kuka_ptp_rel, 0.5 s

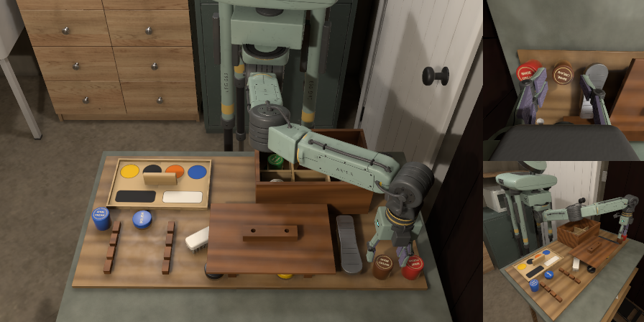R joints -2 107 -90 59 104 -99 54, 759 349 88, 0 -1 -100, 16 -99 1, 59. Torso joints 567. Base. Camera 1466 131 1097, -68 -11 -72, -15 99 -1

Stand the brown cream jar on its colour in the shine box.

PTP_REL {A1 0.21, A2 -0.78, A3 -0.16, A4 0.81, A5 -0.50, A6 0.70, A7 0.45}
